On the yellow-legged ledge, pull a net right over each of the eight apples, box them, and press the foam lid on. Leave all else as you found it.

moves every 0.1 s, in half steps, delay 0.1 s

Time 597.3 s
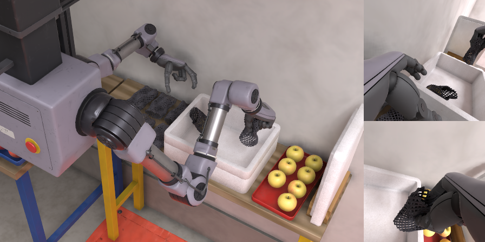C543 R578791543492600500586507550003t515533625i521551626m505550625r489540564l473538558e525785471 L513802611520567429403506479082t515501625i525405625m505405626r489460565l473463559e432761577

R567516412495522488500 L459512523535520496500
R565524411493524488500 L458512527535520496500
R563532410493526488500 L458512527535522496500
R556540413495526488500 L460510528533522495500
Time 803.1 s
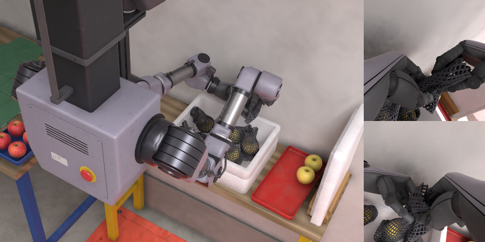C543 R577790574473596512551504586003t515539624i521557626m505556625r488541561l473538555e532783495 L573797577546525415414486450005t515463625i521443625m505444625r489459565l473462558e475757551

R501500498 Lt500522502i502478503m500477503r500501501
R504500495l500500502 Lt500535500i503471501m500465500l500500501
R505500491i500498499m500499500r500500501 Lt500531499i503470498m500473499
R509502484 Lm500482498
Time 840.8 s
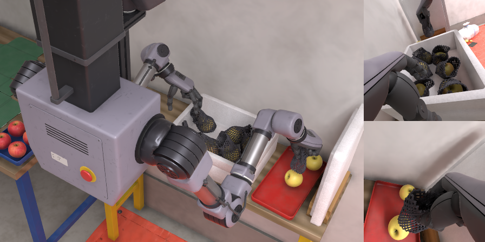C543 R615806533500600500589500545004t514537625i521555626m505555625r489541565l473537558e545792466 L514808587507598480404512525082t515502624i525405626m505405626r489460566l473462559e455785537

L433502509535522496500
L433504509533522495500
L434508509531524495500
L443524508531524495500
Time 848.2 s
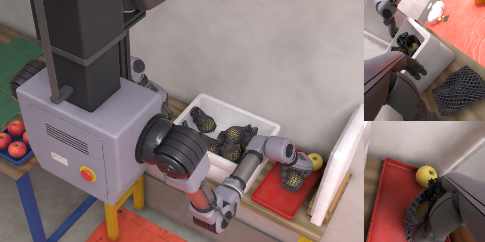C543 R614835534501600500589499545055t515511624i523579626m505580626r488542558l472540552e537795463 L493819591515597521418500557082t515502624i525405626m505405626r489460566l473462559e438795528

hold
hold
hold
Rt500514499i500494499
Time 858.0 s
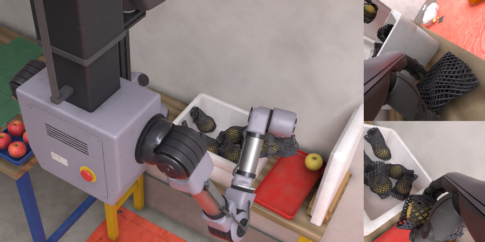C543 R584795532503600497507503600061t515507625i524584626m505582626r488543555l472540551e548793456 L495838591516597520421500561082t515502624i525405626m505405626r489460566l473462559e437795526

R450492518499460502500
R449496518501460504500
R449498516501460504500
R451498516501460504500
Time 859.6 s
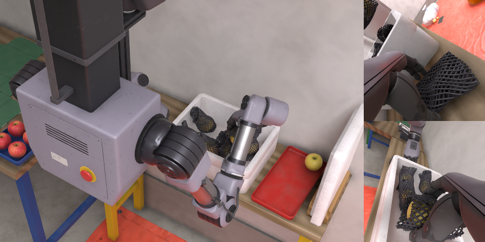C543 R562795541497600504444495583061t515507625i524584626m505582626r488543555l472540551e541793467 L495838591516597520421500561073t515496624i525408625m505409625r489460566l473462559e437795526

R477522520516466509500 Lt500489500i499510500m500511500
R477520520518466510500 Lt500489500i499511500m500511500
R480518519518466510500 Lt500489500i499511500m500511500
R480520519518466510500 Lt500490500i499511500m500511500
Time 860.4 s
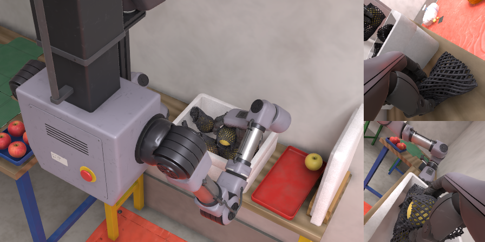C543 R553805549479595521416471546061t515507625i524584626m505582626r488543555l472540551e542792469 L495838591516597520421500561022t515472624i522435626m505437626r489460566l473462559e437795526

R488564498 Lt500496500i499505500m500504500
R491570495502498501500 Lt500497500
R492568491 Lt500497499i500503499m500503499
R493558489 Lt501492498i500505499m500505498r500500498l500500498
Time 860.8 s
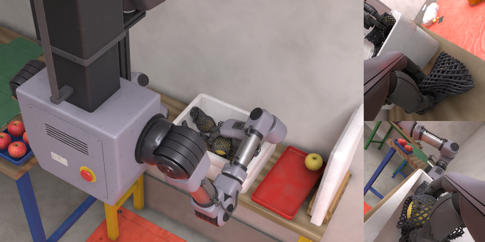C543 R551817549477595522415469542061t515507625i524584626m505582626r488543555l472540551e539794468 L494838591516597520421500561013t515467625i522439626m505440626r489460566l473462559e437795526

R495546490 Lt501489497i500506498m500506498r500500497
R497534495 Lr500500497l500500497
R499530498 Lt500496498r500500497
R498526499 Lt500498500i500502500r500500497l500500498
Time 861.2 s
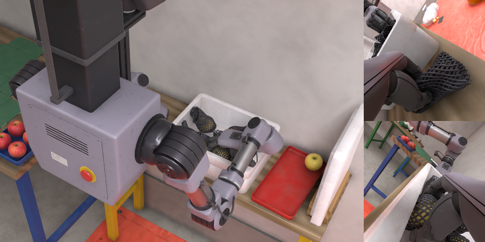C543 R550826547477595522415469542060t515508625i524584626m505582626r488543555l472540551e536795466 L494838591516597520421500561002t515461623i521443624m505445624r489460563l473462557e437795526

R499522498 Lt500501500i500501500m500501500r500500497l500500498
R501516498 Lm500500501r500499498l500500498
Lt500501500l500499499
R500504500 Lr500499501
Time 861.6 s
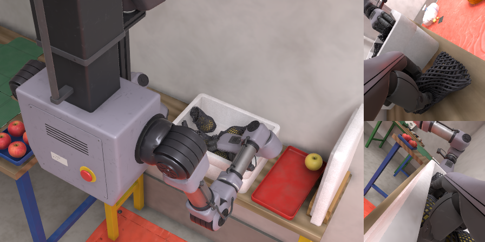C543 R549830547477595522415469542060t515508625i524584626m505582626r488543555l472540551e535795465 L495838591516597520421500561004t515463623i521443625m505445625r488459559l473462554e437795526

Lt500501501i500500501r500500502l500500501
R500500500 Lr500500503l500501502
Ll500501502
Lr500500502l500500502
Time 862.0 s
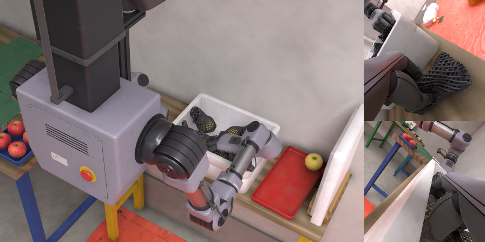C543 R549830547477595522415469542060t515508625i524584626m505582626r488543555l472540551e535795465 L494838591516597520421500561005t515464624i521443626m505445625r489459562l473462556e437795526

Lt500499500i500501499
Lr500501502l500500501
R500502500t500506500i500498500m500499499r500499503l500499502
Rt500498500i500505500m500506500r500497506l501498505
Rt500493500i501509500m500511500r500497510l501497506 Ll500500501
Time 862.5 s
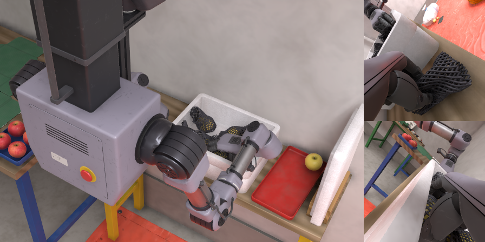C543 R549831547477595522415470542061t515508625i524584626m505583625r488543557l472539552e535795465 L495838591516597520421500561005t515464624i521444625m505445625r489460564l473462557e437795526

Rt500492500i501509500m500511500r500498507l501498506
Ri500505500m500506500r500500504l500500504
hold
R500498500r500500501
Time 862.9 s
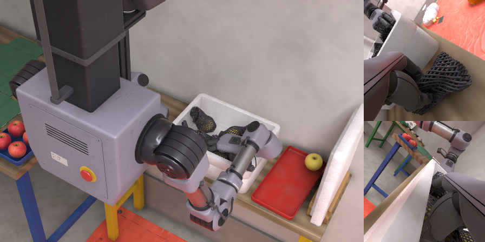C543 R549831547477595522415469542079t515500625i525594626m505594625r489540566l473537559e535795465 L495838591516597520421500561005t515464624i521444625m505445625r489460564l473462558e437795526

R500496500 L500498500
R502490501t500501500 L500486500
R502482499 L500472500500498500500
R507466498 L504454501496496501500
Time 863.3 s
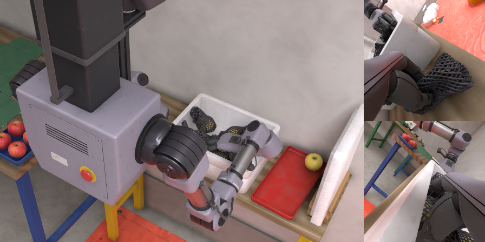C543 R550829547477595522415470542079t515500625i525594626m505594626r489540566l473538559e536795465 L494835591516597520421500561005t515464624i521444625m505445625r489460564l473462558e438795526

R509448499 L506442500489494503500
R513428500 L515432500480488504500
R516414503 L523432501471482506500
R520412504498504499500 L530436499466480508500
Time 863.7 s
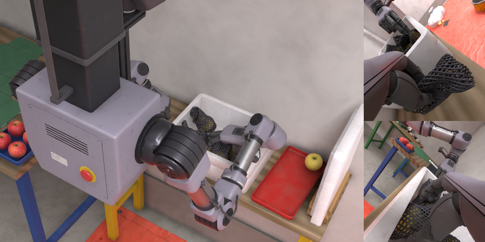C543 R552818547477595522414470542078t515500625i525594626m505594626r489540566l473538559e539794465 L496824590512599512417504555005t515464624i521444625m505445625r489460564l473462558e440794529

R519414506496510501500 L533440495466480508500
R517428512491520501500 L535446494466480508500
R518440518487530500500 L538450493466478508500
R520452525487536500500 L540456493467478507500
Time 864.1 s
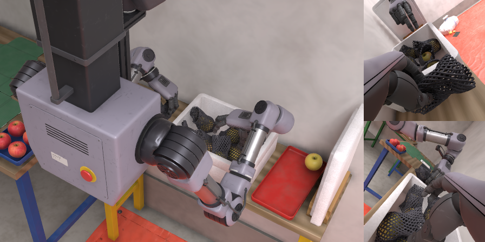C543 R556800549480596520421473555078t515500625i525594626m505594626r489540566l473538559e545791468 L504811588506599486408510539005t515464624i521444625m505445625r489460564l473462558e448788538

R521460527487538502500 L540460493467476505500
R519468527487538502500 L539468489467478507500
R519470527487536502500 L540472485466480508500
R522470525487536502500 L543476482466480508500
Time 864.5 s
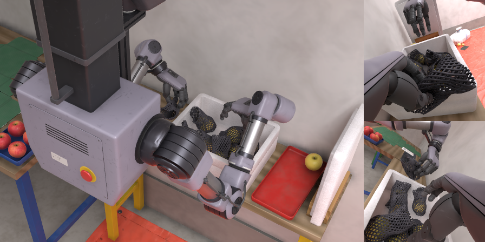C543 R560793553483597516436477574078t515500625i525594626m505594626r489540566l473538559e545790472 L511804586505594467404513523005t515464624i521444625m505445625r489460564l473462558e451785541

R523468526489538501500 L548480479466480508500
R522472523489538501500 L550486480467478507500
R520470523489538503500 L551492482467478507500
R520472523489538503500 L553496485467478505500
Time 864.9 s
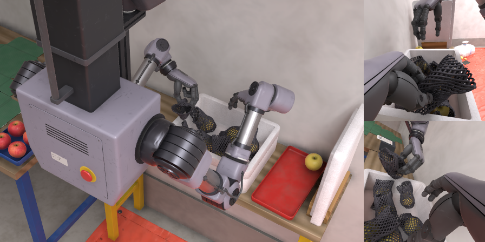C543 R565787558485598512459483590078t515500625i525594626m505594626r489540566l473538559e543788478 L521800581506584446401510506005t515464624i521444625m505445625r489460564l473462558e456781542

R522470523489538503500 L554498487467476505500
R523472522489538503500 L554500487468476503500
R523470520489538503500 L554502487468476503500
R523472520489538503500 L553502489468476503500
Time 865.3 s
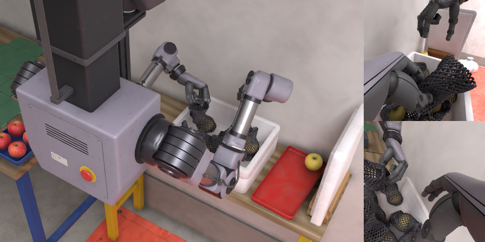C543 R570781563485599507488491599078t515500625i525594626m505594626r489540566l473538559e541784488 L534799577514567428401506486005t515464624i521444625m505445625r489460564l473462558e461779542

R521472519489538503500 L553502491467476505500
R521472519491538503500 L552502493468476503500
R522470517491538501500 L552502495466476502500
R523470515491538501500 L551504499466478502500
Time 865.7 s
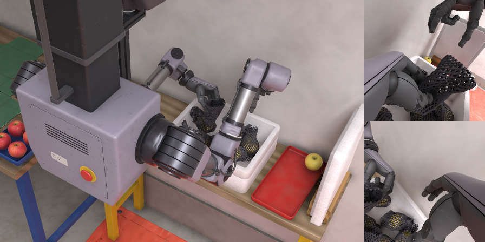C543 R574775567483599505512497599078t515500625i525594626m505594626r489540566l473538559e539781494 L543799575524552418404499471005t515464624i521444625m505445625r489460564l473462558e463777542

R520470517491536503500 L550504501468478503500
R520472517491538503500 L551502503468478503500
R519472514489538503500 L551500503467478505500
R519472514489538503500 L555492506465478504500
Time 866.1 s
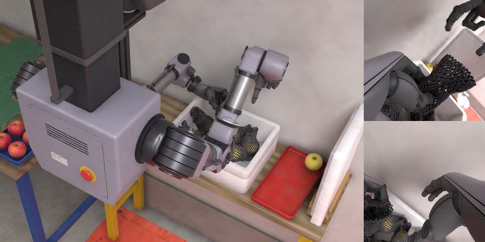C543 R578769569482598503538504592078t515500625i525594626m505594626r489540566l473538559e537775502 L554799575536532412410488459005t515464624i521444625m505445625r489460564l473462558e465775543

R519472514491536501500 L553486510468480503500
R515476511494530500500 L545486510472484502500
R508484507496520501500 L531490509480488502500
R503492503496510501500 L515494505489492501500
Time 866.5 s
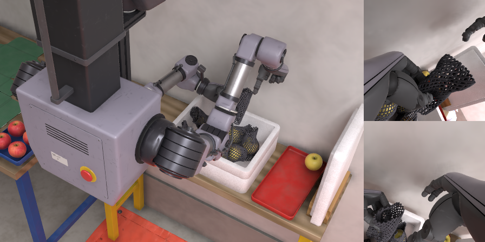C543 R581764572481598501558510581078t515500625i525594626m505594626r489540566l473538559e536769508 L565796576546514412416476452005t515464624i521444625m505445625r489460564l473462558e469769546

R502498501498504499500
hold
hold
R498508499500498500500t500497500i500503500m500503500 L530504499513502500500
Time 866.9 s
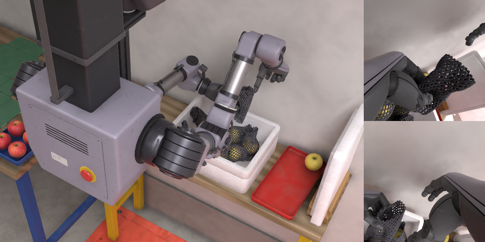C543 R582764572481598501561511578078t515500625i525594626m505594626r489540566l473538559e536768510 L566795577548511413417474451005t515464624i521444625m505445625r489460564l473462558e470769546

R494520498501496498500t500493500i501506500m500507500 L553506497523504499500
R492532500501492498500t500490499i501509499m500509499 L547500498521504500500
R488540498501492496500t500491499i501508499m500510500
R484554497501494498500
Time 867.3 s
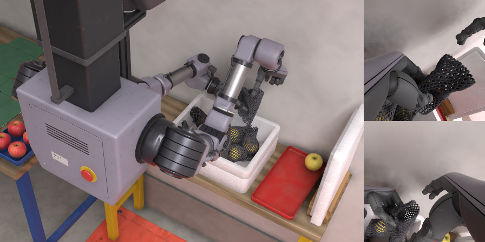C543 R581768572482598501558510581095t515492624i526602625m505601625r489540566l473538559e534770508 L574796577546521414416480450005t515464624i521444625m505445625r489460564l473462558e475759550

R486560498i500502499m500503500
R491558501
R493554502i500501500
R493552502
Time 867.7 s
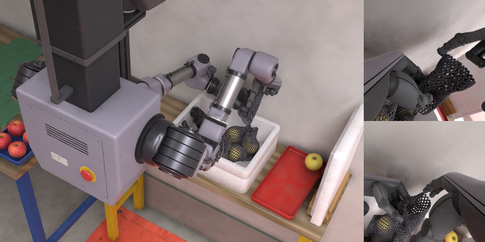C543 R578781572483599500557510582096t515488623i526606624m505606625r489540566l473538559e529777503 L573796576547521414416480450005t515464624i521444625m505445625r489460564l473462558e475758550

R495546503
R497536503
R497528503
R498514501
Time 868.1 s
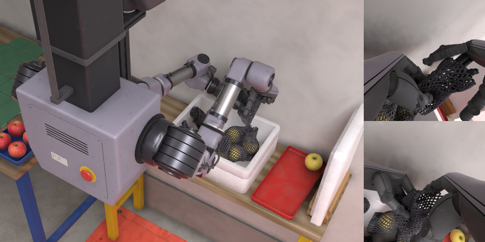C543 R577789572483599500557510582096t515488623i526606624m505606625r489540566l473538559e526780500 L573796576547521414416480450005t515464624i521444625m505445625r489460564l473462558e475758550

hold
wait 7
Rt500505501i500497501m500499500
Rt500508501i499493501m500496500
Rt500510501i499491501m500492500
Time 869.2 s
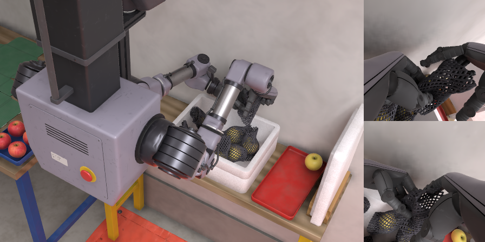C543 R577789572483599500557509582096t515491624i526604625m505606625r489540566l473538559e526780500 L573796576547521414416480450005t515464624i521444625m505445625r489460564l473462558e475758550

Rt500510500i499490500m500490500
Rt500511500i499490500m500489500
Rt500511500i499490500m500490500
Rt500511500i499490500m500490500
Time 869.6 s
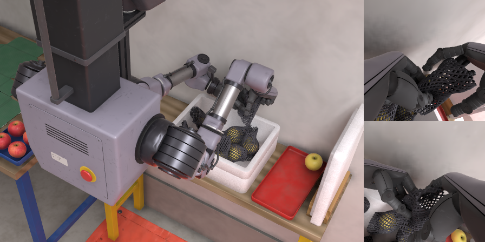C543 R577789572483599500557509582076t515503624i525592626m505595625r489540566l473538559e526780500 L573796576547521414416480450005t515464624i521444625m505445625r489460564l473462558e475758550

Rt500511500i499490500m500489500
Rt500511500i499489500m500489500
Rt500510500i499489500m500489500
Rt500509500i499489500m500489500
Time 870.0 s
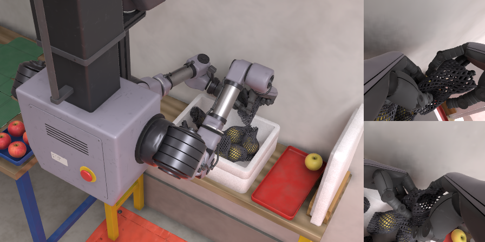C543 R577789572483599500557509582049t515517624i523579626m505581625r489540566l473538559e526780500 L573796576547521414416480450005t515464624i521444625m505445625r489460564l473462558e475758550

Rt500509500i499489500m500489500
Rt500510500i499489500m500489500
Rt500510500i499494500m500489500
Rt500504500i499494500m500495500
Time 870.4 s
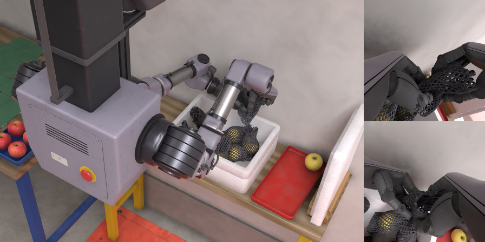C543 R577789572483599500557509582020t515529625i522563626m505565625r489540566l473538559e526780500 L573796576547521414416480450005t515464624i521444625m505445625r489460564l473462558e475758550

Rt500504500i500495500m500495500
Rt501503499i500497499m500498499
Rt502520493i499489496m500490496r500500498l500500499
Rt504533485i499483493m500484492r500500497l500500497
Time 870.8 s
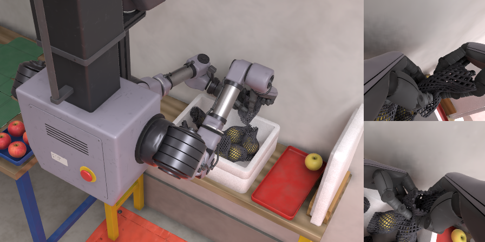C543 R577789572483599500557509582009t515535624i521558625m505559625r489540566l473538559e526780500 L573796576547521414416480450005t515464624i521444625m505445625r489460564l473462558e475758550

Rt503527487i499486494m500487494r500500497
Rt503521490i499488495m500491496r500500497l500500498
Rt503517493i499489496m500493497r500500497l500500498
Rt502512495i499491497m500495498r500500497l500500498
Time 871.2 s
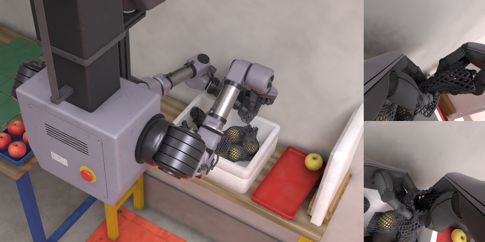C543 R577789572483599500557509582000t515542622i521556625m505555623r489540562l473538556e526780500 L573796576547521414416480450005t515464624i521444625m505445625r489460564l473462558e475758550

Rt501508497i499493498m500496499r500500497l500500498
Rt501504499i500495499m500498500r500501497l500501498
Rt501502500i500496499m500499500l500501498 Lt500504501i500496501m500496501
R502500499t501502500i500497499r500501499 Lt500519502i502481503m500480503r500500501l500500501
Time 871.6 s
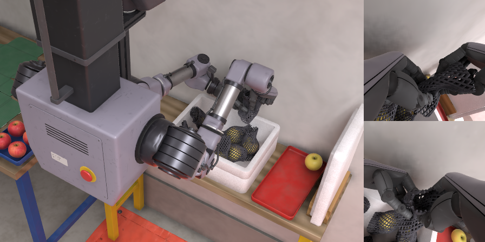C543 R577789572483599500557509582000t515540623i521556625m505555624r489540559l473538554e526780500 L573796576547521414416480450005t515464624i521444625m505445625r489460564l473462558e475758550

R504500495t501501500m500499500r500501500l500501500 Lt500533501i503470502m500471502r500500502
R504500493i500498499m500500501r500500502l500500501 Lt500532499i503468499m500471499
R507502483t500501500r500500503l500500502 Lt500521498i502479498m500478497
R514502473t500501500r500499503l500499503
